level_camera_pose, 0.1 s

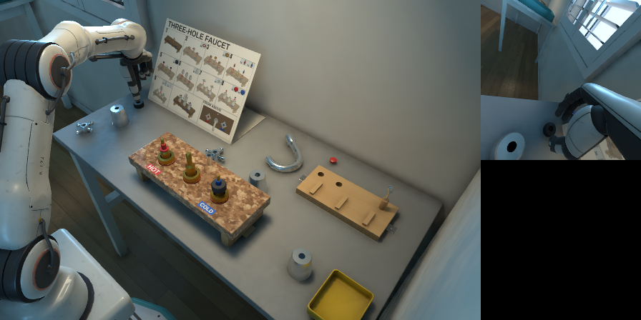R -381 709 1083, 0 100 -2, -28 2 96, 46, tips 21 33 177, 34 100 178, 9 100 178, -14 57 94, -30 55 84. Base. Camera 777, 0 70 71, 100 1 0
R405677521500600498472502596046t500500500i500500500m500500500r500500500l500500500 B500500500

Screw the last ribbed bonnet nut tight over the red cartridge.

R405682521500600499468500595046t501500500m500499500r500500499
